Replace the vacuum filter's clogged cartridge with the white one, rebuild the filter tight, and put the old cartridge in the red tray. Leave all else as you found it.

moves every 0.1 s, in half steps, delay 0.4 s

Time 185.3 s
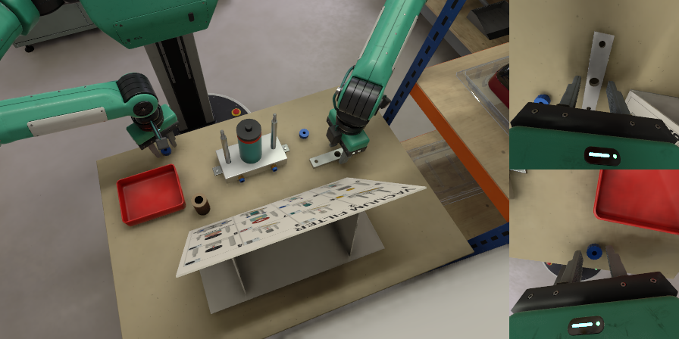C563 R433683362500600500424500435040e351604326 L547685358500600500534500406044e584599438

hold
hold
hold
L499498502500500500460
L499498502500500500460
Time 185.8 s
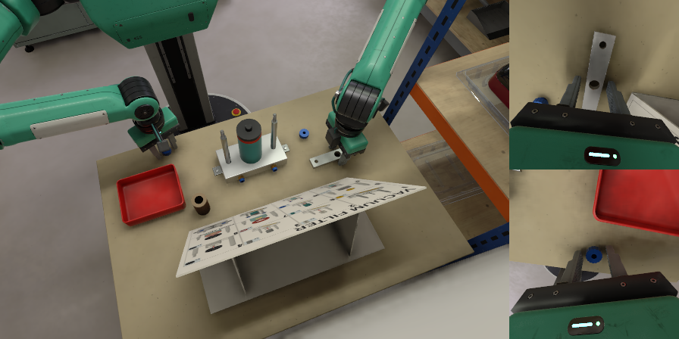C563 R433685362500600500424500435040e351605326 L547687358500600500534500406044e584599438

L499498502500500500462
hold
L496486502
L494468501
L489444502
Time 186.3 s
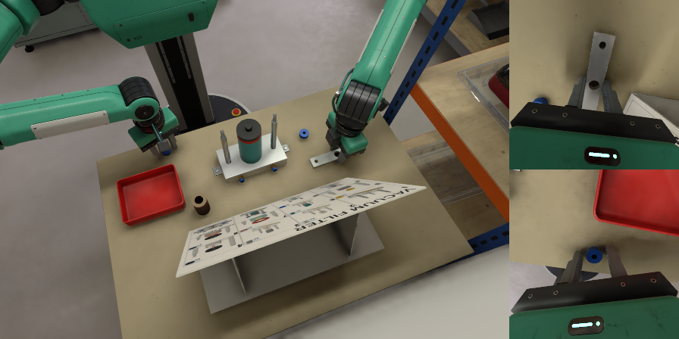C563 R433685362500600500424500435040e351605326 L547687358500600500534500406028e584599438

L478426503
L466414505
L458406503e495464494
L453402502e491458488
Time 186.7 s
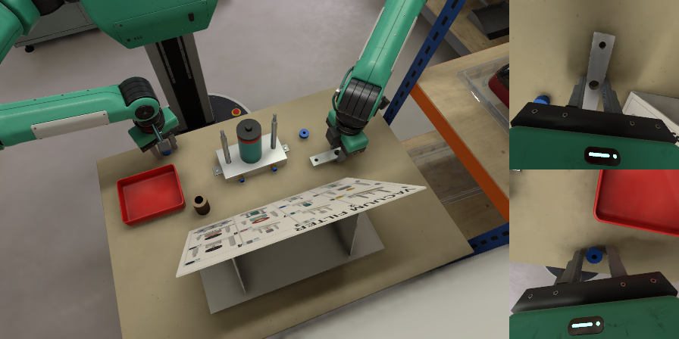C563 R433685362500600500424500435040e351605326 L547684358500600500534500406028e584598438

L452400501e489458484
L452400504e488460483
L452402504e486458482
R499498502 L445414503
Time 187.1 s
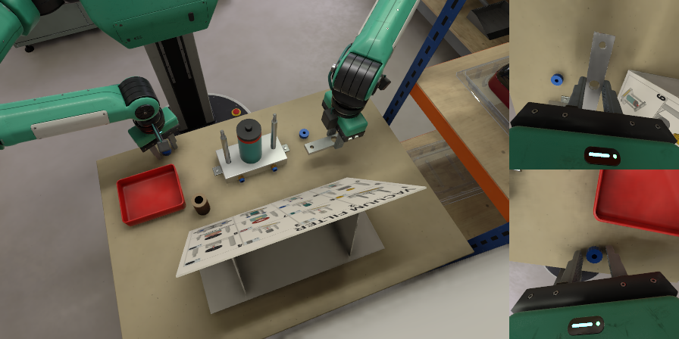C563 R433685362500600500424500435040e351605326 L541667358500600500534500406028e584592439

L435434503
L422456504
L408470503
R499498502501500498460 L395478503e466470439
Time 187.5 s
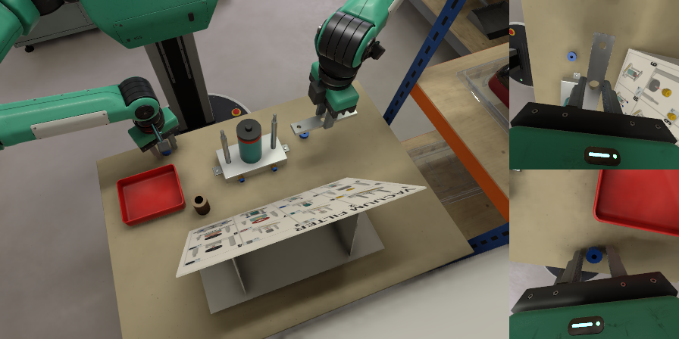C563 R433685362500600500424500435040e351605326 L531646359500600500534500406028e581583437

L392482503e461470435
R496500502500500500500 L398486505e459472439
R499500502 L409490504e461478443
L435498503499502502500e470488457
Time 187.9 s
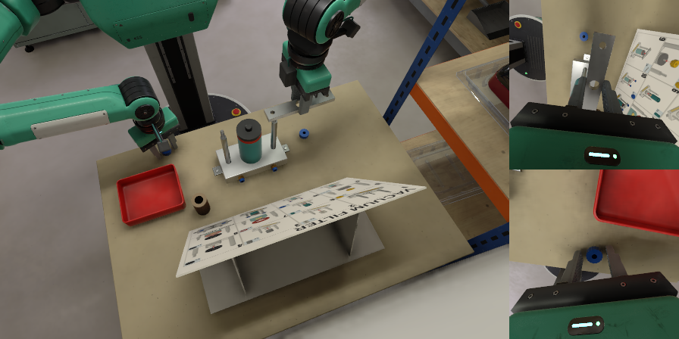C563 R433685362500600500424500435040e351605326 L515636360500600500534500406028e577576429

L463506502
L486512502
L493516502
L496514502
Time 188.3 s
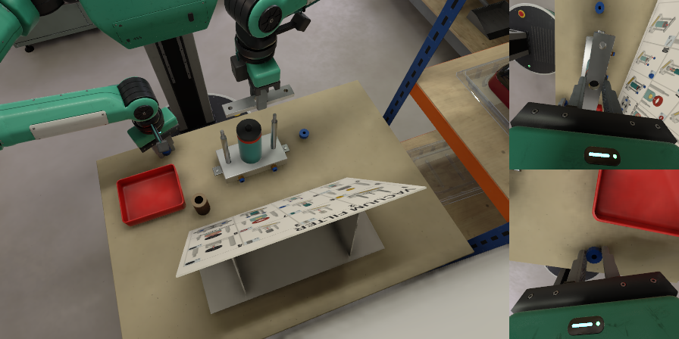C563 R433685362500600500424500435026e351605326 L494633361501600500534500406028e568570416

hold
L499498502
hold
hold
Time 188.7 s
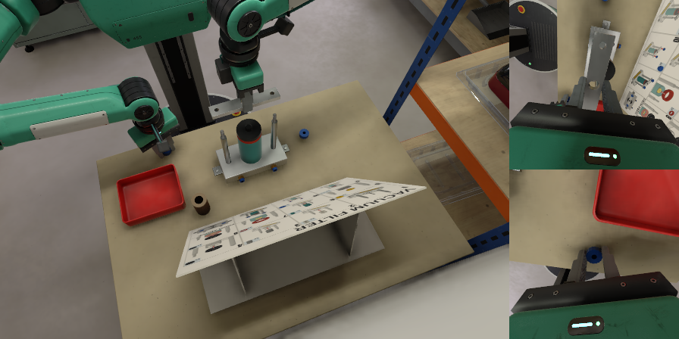C563 R433685362500600500424500435026e351605326 L488636361500600500533500406028e565570413

hold
hold
L502498501
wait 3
L504508488
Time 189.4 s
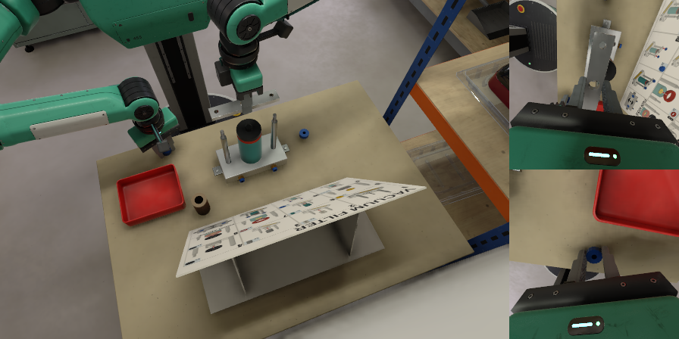C563 R433685362500600500424500435026e351605326 L488636361500600500533500406028e565570412

L508518476
R499498502 L508526476
L505530484
L502526494
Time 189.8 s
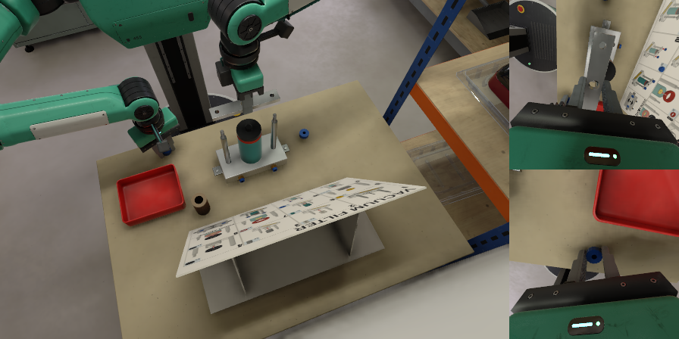C563 R433685362500600500424500435026e351605326 L488637360500600500533500406028e565570412

L500518500
L499512502
L499508502
hold
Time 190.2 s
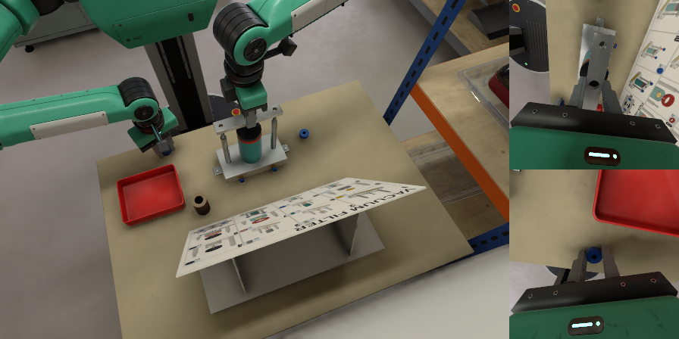C563 R433685362500600500424500435026e351605326 L490643355500600500533500406028e565574410

hold
hold
L500512503
L500526503
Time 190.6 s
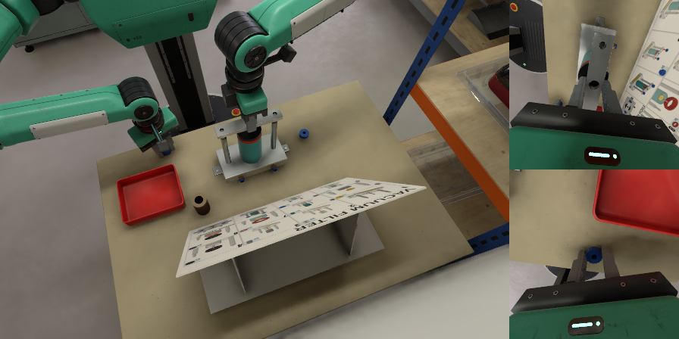C563 R433685362500600500424500435026e351605326 L490646355500600500533500406028e565576409

L499524502e498508493
L499514502500500500516
L499506502
hold
hold
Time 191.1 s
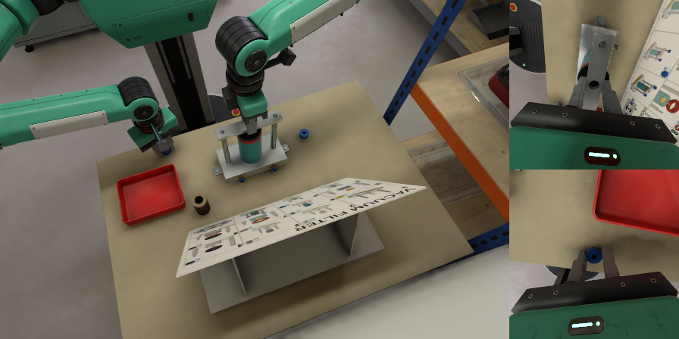C563 R433685362500600500424500435026e351605326 L490649356500600500533500406028e565577409

R499496502 L500494503500498500500
R502478501500498500500 L500478503500496500500
R507458500500496500500 L502460504500490500497
R522440497500490500500e518462499 L510450510500472500500
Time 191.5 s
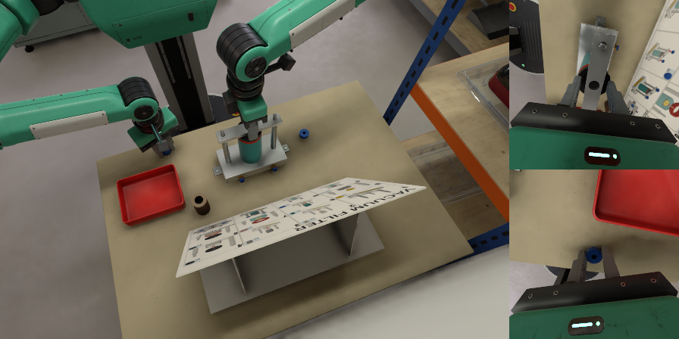C563 R433685362500600500424500435026e351605326 L490651355500600500533500406044e565578408

R536430495500484500500e530452497 L521452516500452500500
R550422490500478500500 L536464522500430500500
R557420488500474500500 L543476525500414500500e521478546
R560420488500472500500 L547488528500404500500e521484549
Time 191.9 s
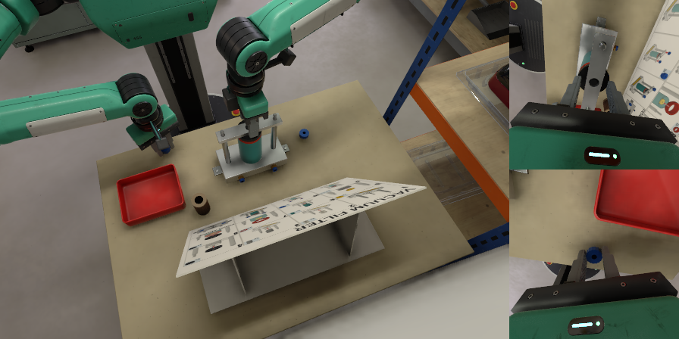C563 R434681362500600500425500434026e351602326 L490647356500600500537500407041e565576409

R561418486500470500500 L547494528500400500500e521490549
R560420488500470500500 L545498527500402500500e521496546
R560420487500470500500 L545498527500402500500e519496547
R560420487498470499500 L545498529500400500500e518496549
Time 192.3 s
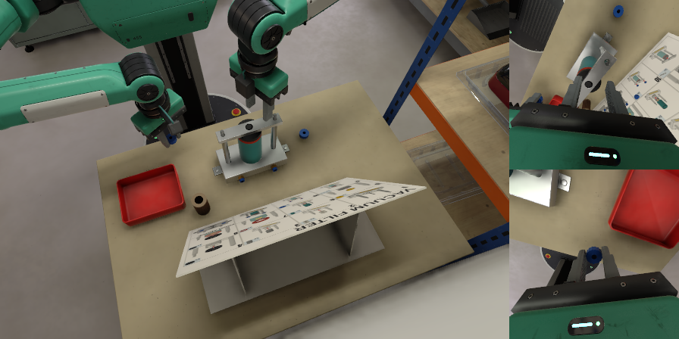C563 R443665360500600500436500423026e358592325 L497639359500600500576500435041e569571418

R560422487498472499500 L545502529500400500500e520500550
R564430486500470500500 L543510525500404500500e516506542
R564442486500468500500 L540522523500410500500e515510536
R552464487500474500500 L537546521500416500500
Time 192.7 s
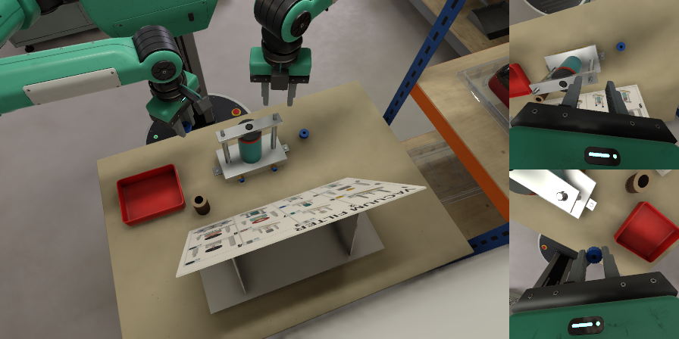C563 R457648356500600501455501411026e369583326 L508639364500600500600500503041e574569429

R540482490498482499500 L536570522500418500500
R522498494498490499500 L533586520501424498500
R510504497498494499500 L530590517501434498500e512532507
R501510498 L516584512500458500500
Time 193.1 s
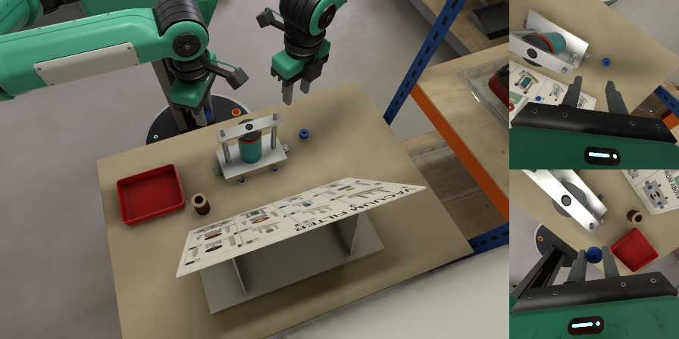C563 R470633353500600501476501403026e380577328 L517641370500600500574500567041e578570439

R500512500500498500500 L505572506498480499500e507542488
R499508502 L500554503e507544488
L500536500e504532491
L497516500500500500500
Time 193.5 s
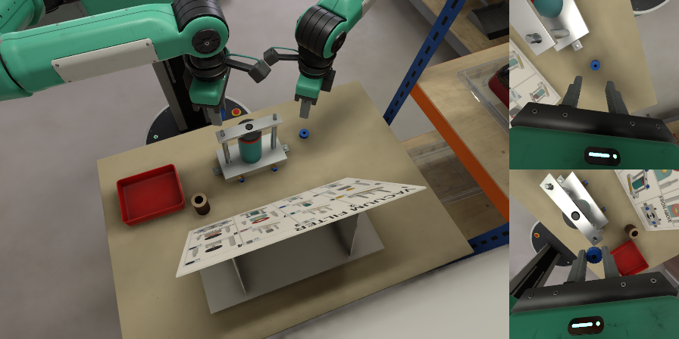C563 R477632351500600500486500401026e386577329 L525659374500600500527500596041e582577443

hold
hold
hold
hold
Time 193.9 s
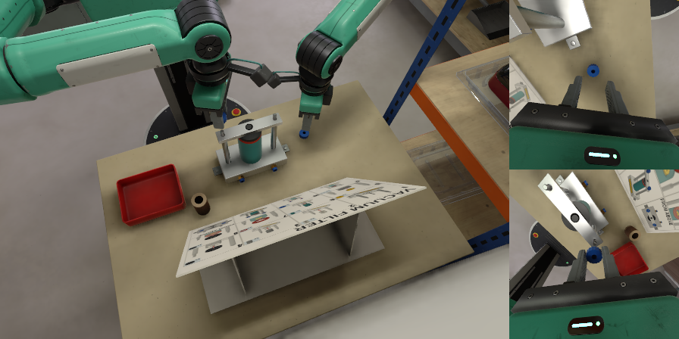C563 R477634351500600500487500401026e386578328 L526671374500600500518500598041e583585442

hold
hold
L497496500
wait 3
R496510502500496500500 L497514500
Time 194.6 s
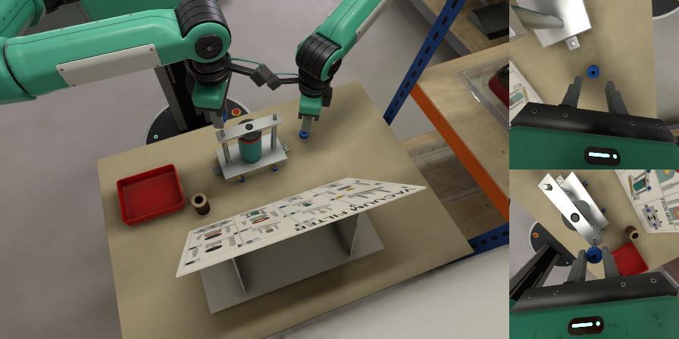C563 R477634351500600500487500401026e386578328 L526672374500600500518500598041e583585441

R496522502500490500500 L498530499
R496530499500486500500 L498544499
R496534499500486500500 L498548499
R496530502500488500500 L497542500
R496522502498490499500 L499534502
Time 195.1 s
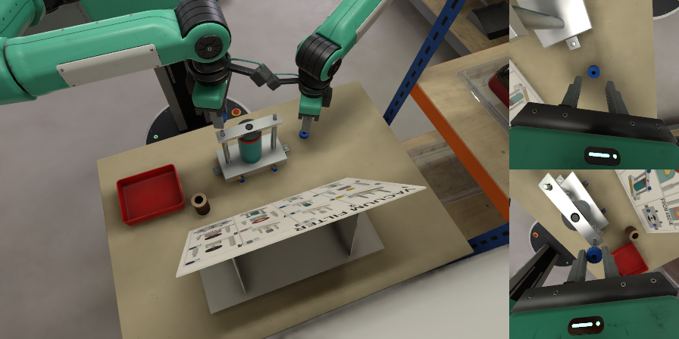C563 R477635351500600500488500401026e386579328 L526673374500600500518500598041e583585441

R497514500498492499500 L499522502
R497508500 L498512503
R499502502501498498500 L497504500
L497500500
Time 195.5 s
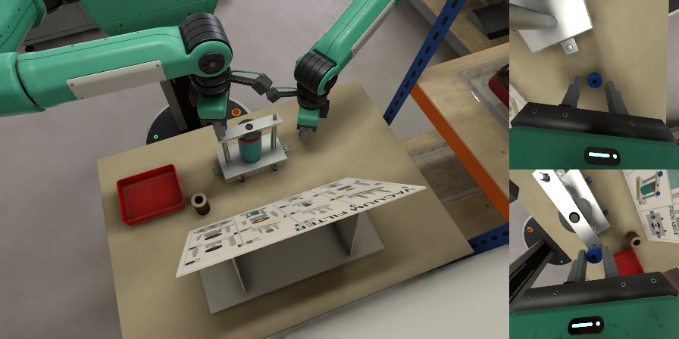C563 R477642351500600500497500400026e386583327 L526683374500600500518500598041e583590438

hold
hold
R497504500
R497508500
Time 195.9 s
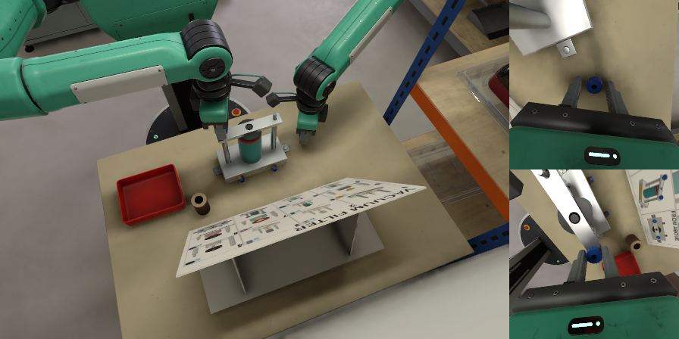C563 R477644351500600500501500400026e386585327 L526686374500600500518500598041e583592437

R496508502
R498504503500504500500
R499502502500524500500
R499502502500548500500
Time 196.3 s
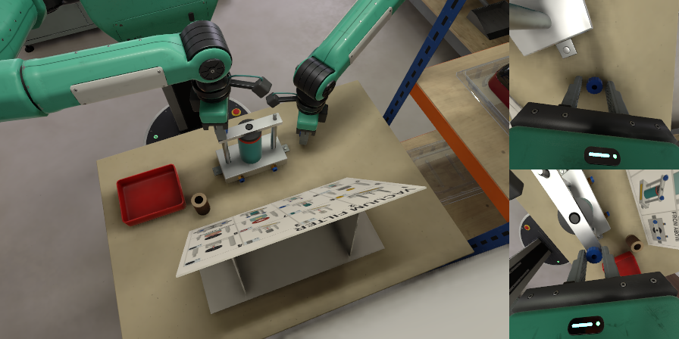C563 R477645351501600500502500400026e386585327 L526686374500600500518500598041e583592437

R499502502500578500500e505486504
R499502502500602500500
R497502500500614500500
R497502500498614499500
